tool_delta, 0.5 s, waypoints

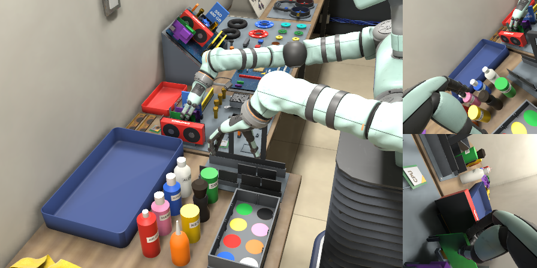R -76 775 1179, -43 90 4, -34 -12 -93, 7, tips 13 30 104, 17 49 106, 3 50 105. L 54 608 770, 6 100 -2, 94 -6 -33, 81, tips 13 10 103, 18 -89 104, 3 -90 105. Base. Camera 841, -2 58 81, 100 4 0

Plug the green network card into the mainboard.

R464497413500500500493t502514495i499489496m500496498 L500501500500500500500 B500500500
